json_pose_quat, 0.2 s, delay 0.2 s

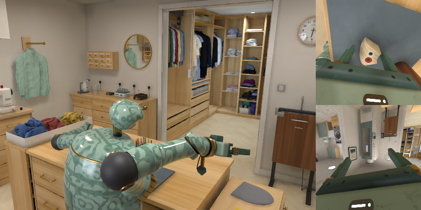R 400 -354 1297, 96 6 -29, -12 97 -21, 110. L 92 690 903, 0 0 -100, 86 50 0, 75. Base. Camera -254 -970 1671, 46 85 -23, 88 -48 1
{"right": {"position": [0.400, -0.354, 1.297], "rotation": [0.594, -0.113, 0.795, -0.049], "gripper": 0.110}, "left": {"position": [0.092, 0.690, 0.903], "rotation": [0.000, -0.499, -0.867, 0.000], "gripper": 0.075}, "base": [0.000, 0.000, 0.000]}

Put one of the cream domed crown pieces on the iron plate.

{"right": {"position": [0.400, -0.354, 1.296]}, "left": {"position": [0.092, 0.690, 0.892], "rotation": [0.001, -0.499, -0.866, 0.000]}}
